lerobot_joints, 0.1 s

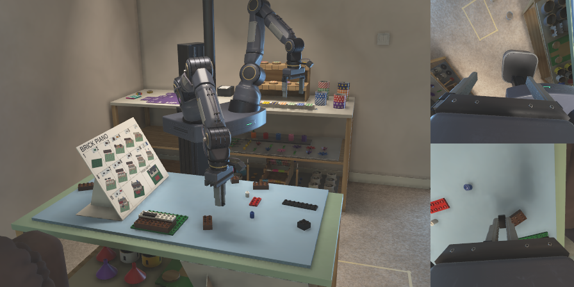R joints 21 62 -17 56 -3 53 -44, 567 -466 94, 0 0 -100, 30 -95 0, 15. L joints 25 -9 20 132 -20 57 7, 272 264 317, 0 0 -100, 0 -100 0, 110. Torso joints 580. Base. Camera 1549 -1301 719, -73 61 -31, 65 76 -3
{"right_j1.pos": 20.9, "right_j2.pos": 62.0, "right_j3.pos": -17.0, "right_j4.pos": 56.0, "right_j5.pos": -3.1, "right_j6.pos": 53.3, "right_j7.pos": -43.7, "right_grip.pos": 13, "left_j1.pos": 24.9, "left_j2.pos": -9.1, "left_j3.pos": 20.4, "left_j4.pos": 132.0, "left_j5.pos": -20.2, "left_j6.pos": 56.6, "left_j7.pos": 6.5, "left_grip.pos": 100, "t1.pos": 580.1, "forward.pos": 0.0, "left.pos": 0.0, "turn_left.pos": 0.0}

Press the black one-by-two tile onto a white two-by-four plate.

{"right_j1.pos": 27.0, "right_j2.pos": 58.9, "right_j3.pos": -15.6, "right_j4.pos": 56.8, "right_j5.pos": -4.3, "right_j6.pos": 53.6, "right_j7.pos": -53.0, "right_grip.pos": 6, "left_j1.pos": 24.9, "left_j2.pos": -9.1, "left_j3.pos": 20.4, "left_j4.pos": 132.0, "left_j5.pos": -20.2, "left_j6.pos": 56.6, "left_j7.pos": 6.6, "left_grip.pos": 100, "t1.pos": 580.1, "forward.pos": 0.2, "left.pos": 0.2, "turn_left.pos": 0.0}
